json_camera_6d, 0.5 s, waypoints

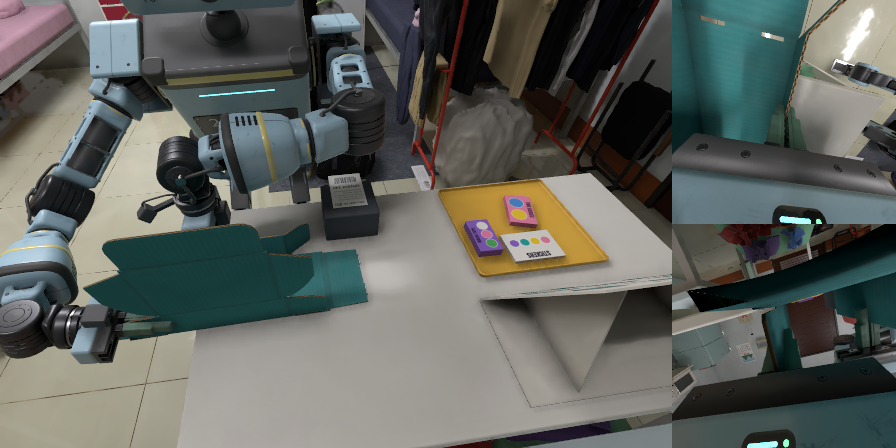R -298 173 595, 97 3 24, -14 -75 65, 3. L -240 50 692, 3 69 72, -14 -71 69, 3. Base. Camera 586, -3 -69 -72
{"right": {"position": [-0.298, 0.173, 0.595], "rotation": [-0.199, 0.665, 0.720, -0.144, -0.746, 0.650], "gripper": 0.003}, "left": {"position": [-0.240, 0.050, 0.692], "rotation": [-0.990, 0.120, -0.075, -0.139, -0.714, 0.687], "gripper": 0.003}, "base": [0.000, 0.000, 0.000]}

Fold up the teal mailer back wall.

{"right": {"position": [-0.298, 0.175, 0.596], "rotation": [-0.202, 0.666, 0.718, -0.141, -0.745, 0.652], "gripper": 0.000}, "left": {"position": [-0.241, 0.049, 0.693], "rotation": [-0.990, 0.117, -0.078, -0.139, -0.719, 0.681], "gripper": 0.030}, "base": [0.000, 0.000, 0.000]}
